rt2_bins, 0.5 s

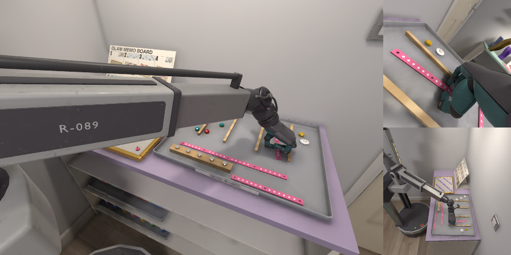R 697 -373 4, 0 0 -100, 21 -98 0, 6, tips 18 30 104, 18 66 105, 6 36 86, -8 32 78, -18 32 70. Base. Camera 124 -349 458, 69 42 -58, 51 -86 -1

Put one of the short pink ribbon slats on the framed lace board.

0 144 131 164 128 128 128 232 128 126 128 128 129 128 128 128 128 128 128 128 128 128 128 128 128 128
